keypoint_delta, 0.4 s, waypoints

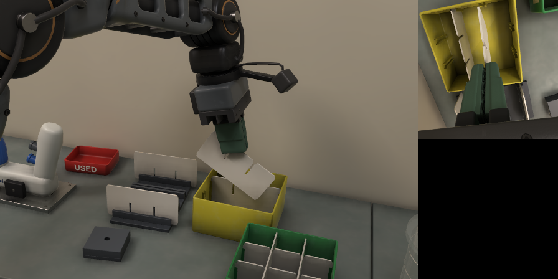R 51 320 676, 24 97 -8, -31 0 -95, 1. Base. Camera 467, 2 42 91, 100 -4 0

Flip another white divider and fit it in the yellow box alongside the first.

R448539517591448465593448474
